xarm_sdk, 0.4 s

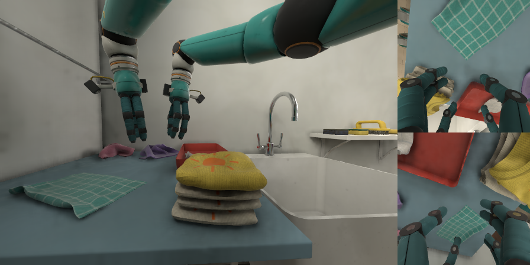R 597 51 142, -2 14 -99, -92 -39 -4, 61, tips 0 -40 146, 12 38 147, -12 38 147. L 542 137 140, 9 -12 -99, 92 39 4, 60, tips 0 39 146, 12 -38 147, -12 -38 147. Base. Head -3 3. Camera 194 -4 159, 100 -5 -5, -5 -100 0
right.set_servo_cartesian([597.4, 51.4, 141.7, -177.7, 8.1, -66.6])
right.set_gripper_position(409)
right.move_thumb(0.0, -39.7, 145.8)
right.move_index(11.5, 38.3, 146.6)
right.move_middle(-11.5, 37.8, 146.5)
left.set_servo_cartesian([541.6, 136.7, 140.4, 177.7, 8.4, 112.5])
left.set_gripper_position(402)
left.move_thumb(0.0, 38.8, 145.9)
left.move_index(11.5, -38.1, 146.8)
left.move_middle(-11.5, -37.8, 146.8)
base.move(0.0, 0.0, 0.0)
head.move(-2.9, 2.8)

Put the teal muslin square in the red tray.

right.set_servo_cartesian([598.2, 50.9, 141.4, -177.7, 8.2, -66.6])
right.move_thumb(0.0, -39.8, 145.4)
right.move_index(11.5, 38.5, 146.3)
right.move_middle(-11.5, 38.6, 146.4)
left.set_servo_cartesian([542.5, 136.2, 140.1, 177.7, 8.3, 112.5])
left.set_gripper_position(400)
left.move_thumb(0.0, 39.1, 145.9)
left.move_index(11.5, -38.1, 146.9)
left.move_middle(-11.5, -37.7, 146.9)
base.move(36.2, -56.4, 12.4)
head.move(-2.8, 2.9)
